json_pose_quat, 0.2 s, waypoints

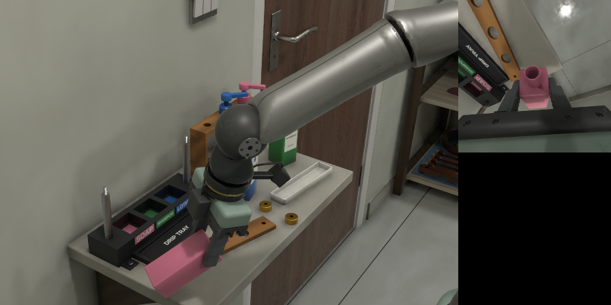R 442 268 94, 24 6 -97, -85 49 -18, 43. Camera -46 937 742, 48 -72 -50, -83 -56 2
{"arm": {"position": [0.442, 0.268, 0.094], "rotation": [0.122, -0.505, 0.854, -0.035], "gripper": 0.043}}

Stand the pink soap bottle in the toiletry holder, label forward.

{"arm": {"position": [0.440, 0.265, 0.102], "rotation": [0.029, -0.580, 0.811, -0.073], "gripper": 0.033}}
